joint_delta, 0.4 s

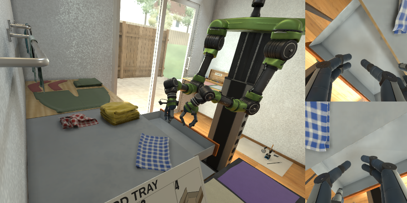R joints -6 14 92 33 -83 125, 573 -101 903, 0 0 -100, -44 -90 0, 24, tips 0 -21 146, 12 20 146, -12 20 146. L joints -24 6 103 15 -72 158, 504 3 903, 0 0 -100, 69 -72 0, 21, tips 0 20 145, 12 -19 146, -12 -19 146. Torso joints 678. Base. Camera 1289 543 1382, -61 -71 -36, -78 61 12

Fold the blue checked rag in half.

R499500501499500501501t500500500i500500500m500500500 L501499502501499499501t500500500i500500500m500500500 B567425560
